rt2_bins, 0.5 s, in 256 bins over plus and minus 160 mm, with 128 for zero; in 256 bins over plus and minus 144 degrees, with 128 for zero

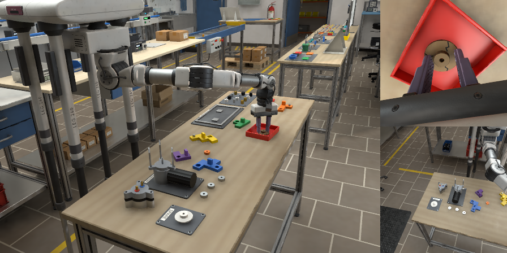R 662 473 23, 1 -1 -100, -59 -80 1, 33. Base. Camera 1315 -788 628, -60 70 -39, 76 64 -4

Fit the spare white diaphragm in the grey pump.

0 138 73 165 128 128 128 179 128 128 128
